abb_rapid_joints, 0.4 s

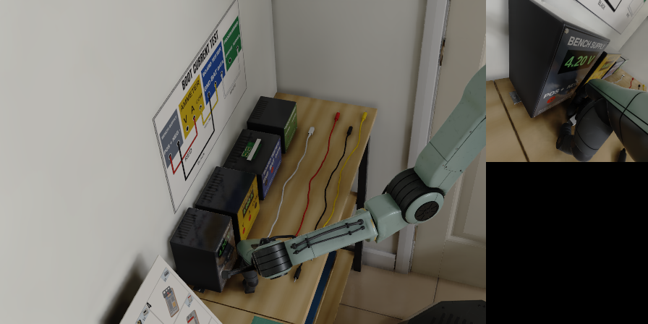R joints -51 27 61 -38 -87 106, 557 377 1, 14 11 -98, 64 -77 0, 9, tips 22 36 128, 24 77 131, 8 52 90, -13 48 80. Torso joints 722. Base. Camera -58 1184 1389, 42 -58 -70, -85 -51 -8
MoveAbsJ [-50.9,27.2,60.8,-38.3,-87.4,106.3], vmax, fine, tool0;
g_MoveTo 9.5;
Set_thumb [22.3,36.0,128.4];
Set_index [23.5,76.8,130.6];
Set_middle [7.9,52.4,89.7];
Set_ring [-13.4,48.4,79.8];
Set_torso [721.9];
Set_base [0.0,0.0,0.0];

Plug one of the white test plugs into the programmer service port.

MoveAbsJ [-50.2,21.6,69.6,-37.0,-83.2,92.4], vmax, fine, tool0;
g_MoveTo 9.7;
Set_thumb [22.4,35.6,128.8];
Set_index [23.1,77.0,131.0];
Set_middle [7.9,52.4,89.8];
Set_ring [-13.4,48.4,79.9];
Set_base [0.2,0.0,0.0];
